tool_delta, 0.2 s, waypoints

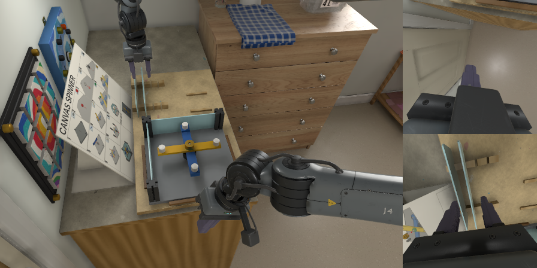R -201 634 866, 0 100 0, 98 0 19, 45. L 28 607 266, -37 93 -7, 91 37 18, 0. Base. Camera 1572, 3 74 67, 100 -4 0

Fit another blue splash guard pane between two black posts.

R500500505500500500471 B500500500
